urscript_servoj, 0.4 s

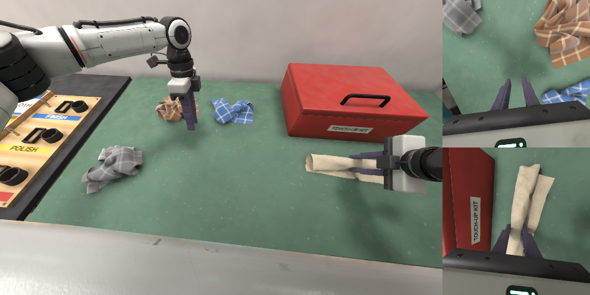R joints 66 92 -84 126 58 -53 -43, 436 -402 828, 50 -1 -87, -87 1 -50, 31. L joints 94 26 -99 71 105 -90 -46, 519 148 873, -17 -5 -98, 98 -1 -17, 30. Torso joints 310. Base. Head 6 54. Camera 142 7 1269, 58 6 -81, 10 -99 0
servoj([1.1580, 1.6017, -1.4696, 2.2003, 1.0055, -0.9177, -0.7568]) # right
rq_move(193) # right
servoj([1.6461, 0.4472, -1.7248, 1.2392, 1.8327, -1.5670, -0.8051]) # left
rq_move(196) # left
set_torso([0.310])
set_base([0.000, 0.000, 0.0000])
set_head([0.1008, 0.9494])

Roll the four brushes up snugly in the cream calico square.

servoj([1.1664, 1.6055, -1.4572, 2.2040, 1.0242, -0.9314, -0.7678]) # right
rq_move(151) # right
rq_move(195) # left
set_base([0.000, 0.000, -0.0002])
